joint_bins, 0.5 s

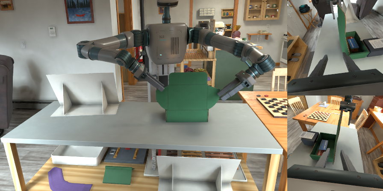R joints 83 59 -88 102 -60 47 -48, 632 -190 1033, 17 75 -64, 97 -22 -1, 45. L joints 80 22 -80 41 130 -84 90, 759 102 997, -18 -74 -64, -97 24 0, 64. Torso joints 741. Base. Camera 1819 -483 1401, -94 15 -32, 17 98 -4

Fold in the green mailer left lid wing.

123 114 121 124 121 114 132 84 128 128 128 129 128 129 129 127 128 128 128 128
